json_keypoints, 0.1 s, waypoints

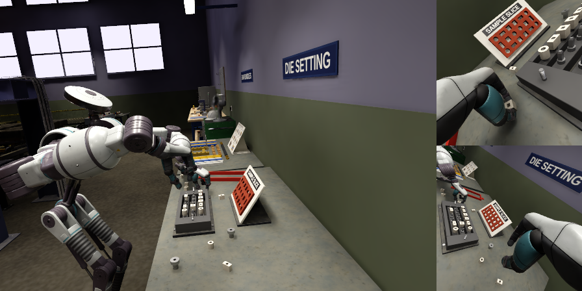R 775 -506 1183, 12 16 -98, 57 79 20, 16, tips 21 33 153, 23 84 155, 9 54 93. L 672 156 876, 3 -1 -100, -99 14 -3, 8, tips 21 -37 153, 24 -76 154, 9 -55 87. Base. Camera 1060 -1370 1497, -17 96 -22, 98 16 -8
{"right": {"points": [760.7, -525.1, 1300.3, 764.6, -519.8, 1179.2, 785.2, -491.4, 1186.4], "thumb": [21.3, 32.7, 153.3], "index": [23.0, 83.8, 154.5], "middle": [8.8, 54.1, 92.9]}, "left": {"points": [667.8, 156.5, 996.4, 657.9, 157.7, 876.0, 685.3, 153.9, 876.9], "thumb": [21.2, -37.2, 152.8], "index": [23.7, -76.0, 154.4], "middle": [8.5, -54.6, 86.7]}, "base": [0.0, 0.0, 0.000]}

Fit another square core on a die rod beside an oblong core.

{"right": {"points": [760.4, -524.4, 1299.6, 764.2, -519.4, 1178.4, 785.4, -490.8, 1185.7], "thumb": [21.2, 32.9, 153.3], "index": [22.7, 83.9, 154.4], "middle": [8.0, 54.2, 93.2]}, "left": {"points": [670.9, 136.8, 1056.4, 664.9, 137.4, 936.1, 684.7, 134.7, 936.8], "thumb": [22.4, -51.6, 149.1], "index": [25.7, -62.8, 150.5], "middle": [8.6, -54.6, 80.9]}, "base": [0.0, 0.2, 0.000]}
